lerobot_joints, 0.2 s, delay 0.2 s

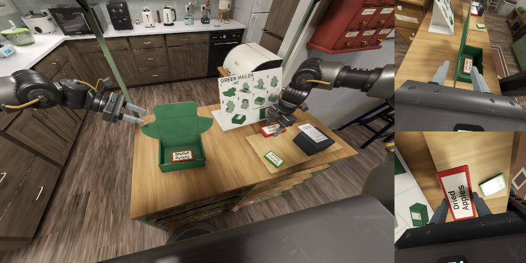R joints 110 60 -120 101 -75 7 33, 501 -467 956, 0 0 -100, -99 -12 0, 55. L joints 104 44 -109 99 -27 35 -108, 576 126 1085, -3 -82 -58, -100 4 0, 51. Torso joints 754. Base. Head -11 49. Camera 150 -16 1448, 64 -13 -76, -20 -98 0
{"right_j1.pos": 110.1, "right_j2.pos": 59.5, "right_j3.pos": -120.1, "right_j4.pos": 100.7, "right_j5.pos": -75.2, "right_j6.pos": 7.0, "right_j7.pos": 32.9, "right_grip.pos": 50, "left_j1.pos": 103.7, "left_j2.pos": 44.2, "left_j3.pos": -109.4, "left_j4.pos": 98.7, "left_j5.pos": -26.6, "left_j6.pos": 35.1, "left_j7.pos": -107.9, "left_grip.pos": 46, "t1.pos": 753.8, "forward.pos": 0.0, "left.pos": 0.0, "turn_left.pos": 0.0, "pan.pos": -11.4, "tilt.pos": 48.7}

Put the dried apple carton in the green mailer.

{"right_j1.pos": 110.6, "right_j2.pos": 55.3, "right_j3.pos": -119.3, "right_j4.pos": 107.1, "right_j5.pos": -74.6, "right_j6.pos": 6.8, "right_j7.pos": 44.1, "right_grip.pos": 42, "left_j1.pos": 103.4, "left_j2.pos": 44.3, "left_j3.pos": -109.6, "left_j4.pos": 98.6, "left_j5.pos": -26.4, "left_j6.pos": 35.2, "left_j7.pos": -108.2, "left_grip.pos": 46, "t1.pos": 756.3, "forward.pos": 0.0, "left.pos": 0.0, "turn_left.pos": 0.0, "pan.pos": -11.3, "tilt.pos": 48.6}
